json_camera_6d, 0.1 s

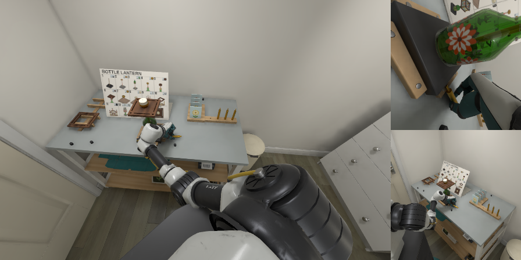R -137 38 841, 49 50 71, -16 -75 64, 2, tips 15 35 124, 16 58 125, 6 44 65, -10 41 57, -21 40 52. Base. Head -41 46. Camera 1401, 4 -66 -75
{"arm": {"position": [-0.137, 0.038, 0.841], "rotation": [-0.857, 0.428, 0.287, -0.161, -0.752, 0.640], "gripper": 0.002, "thumb": [0.015, 0.035, 0.124], "index": [0.016, 0.058, 0.125], "middle": [0.006, 0.044, 0.065], "ring": [-0.010, 0.041, 0.057], "little": [-0.021, 0.040, 0.052]}, "base": [0.000, 0.000, 0.000], "head": [-0.718, 0.802]}

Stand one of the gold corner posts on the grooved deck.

{"arm": {"position": [-0.137, 0.036, 0.839], "rotation": [-0.857, 0.428, 0.287, -0.161, -0.752, 0.640], "gripper": 0.000, "thumb": [0.016, 0.045, 0.120], "index": [0.018, 0.048, 0.121], "middle": [0.006, 0.044, 0.062], "ring": [-0.011, 0.042, 0.056], "little": [-0.021, 0.040, 0.052]}, "base": [0.000, 0.000, 0.000], "head": [-0.718, 0.802]}
